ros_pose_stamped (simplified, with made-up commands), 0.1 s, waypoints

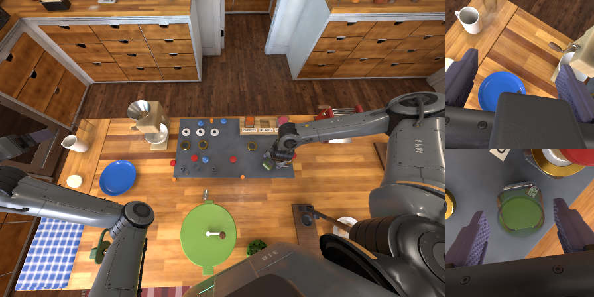R 314 -351 1018, 6 -16 -99, -93 -36 0, 75. L 613 440 1362, 71 0 -70, 0 -100 0, 94. Base. Head -23 69. Camera 211 -22 1768, 33 -14 -93, -40 -92 0
right_pose: {position: {x: 0.3138, y: -0.3509, z: 1.0181}, orientation: {x: 0.822, y: -0.563, z: 0.071, w: 0.050}}
right_gripper: {position: 0.0749}
left_pose: {position: {x: 0.6125, y: 0.4402, z: 1.3616}, orientation: {x: -0.923, y: -0.001, z: -0.384, w: 0.001}}
left_gripper: {position: 0.0940}
base: {forward: 0.0000, left: 0.0000, turn_left: 0.000}
head: {pan: -0.409, tilt: 1.200}

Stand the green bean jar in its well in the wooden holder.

right_pose: {position: {x: 0.3134, y: -0.3507, z: 0.9858}, orientation: {x: 0.826, y: -0.557, z: 0.068, w: 0.047}}
left_pose: {position: {x: 0.6125, y: 0.4406, z: 1.3611}, orientation: {x: -0.924, y: -0.001, z: -0.382, w: 0.000}}
base: {forward: 0.0000, left: -0.0001, turn_left: 0.000}
head: {pan: -0.400, tilt: 1.201}
